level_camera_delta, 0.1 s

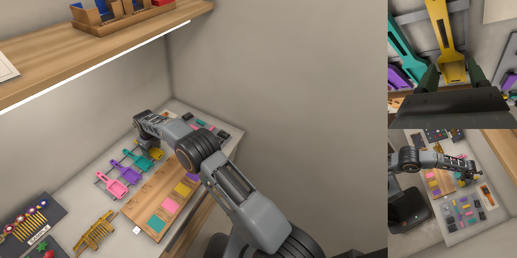R -193 725 546, 0 100 0, 57 0 82, 62. Base. Camera 759, 0 73 68, 100 -1 0

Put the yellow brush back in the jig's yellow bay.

R500504500
